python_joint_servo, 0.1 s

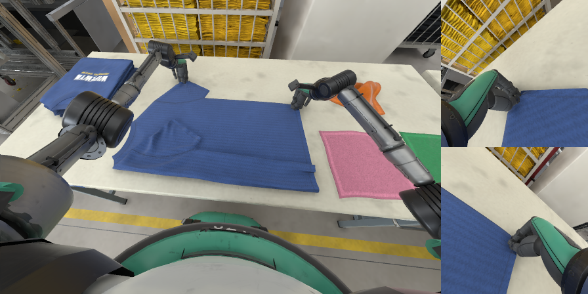R joints 43 41 -37 90 33 -64 31, 612 -252 816, 3 1 -100, 100 0 3, 0, tips 14 44 124, 21 49 125, 4 47 125, -13 47 122, -27 49 109. L joints 67 15 -33 37 30 -52 9, 743 248 815, 3 0 -100, -100 -1 -3, 0, tips 14 -42 124, 22 -51 126, 5 -46 123, -12 -47 122, -27 -49 109. Torso joints 238. Base. Head 6 53. Camera 126 8 1272, 49 6 -87, 10 -100 -1
right.servo_j([0.746, 0.714, -0.645, 1.572, 0.577, -1.109, 0.536])
right.gripper.move(0.000)
right.move_thumb(0.014, 0.044, 0.124)
right.move_index(0.021, 0.049, 0.125)
right.move_middle(0.004, 0.047, 0.125)
right.move_ring(-0.013, 0.047, 0.122)
right.move_little(-0.027, 0.049, 0.109)
left.servo_j([1.165, 0.264, -0.573, 0.652, 0.522, -0.903, 0.149])
left.gripper.move(0.000)
left.move_thumb(0.014, -0.042, 0.124)
left.move_index(0.022, -0.051, 0.126)
left.move_middle(0.005, -0.046, 0.123)
left.move_ring(-0.012, -0.047, 0.122)
left.move_little(-0.027, -0.049, 0.109)
torso.move(0.238)
base.move(0.000, 0.000, 0.000)
head.move(0.099, 0.919)

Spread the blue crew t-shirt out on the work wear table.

right.servo_j([0.749, 0.711, -0.646, 1.565, 0.578, -1.109, 0.532])
right.move_thumb(0.018, 0.060, 0.115)
right.move_index(0.020, 0.042, 0.121)
right.move_middle(0.004, 0.049, 0.124)
right.move_ring(-0.013, 0.055, 0.123)
right.move_little(-0.030, 0.056, 0.110)
left.servo_j([1.170, 0.259, -0.573, 0.639, 0.522, -0.901, 0.146])
left.move_thumb(0.017, -0.059, 0.115)
left.move_index(0.020, -0.043, 0.122)
left.move_middle(0.004, -0.051, 0.123)
left.move_ring(-0.013, -0.055, 0.123)
left.move_little(-0.029, -0.055, 0.110)
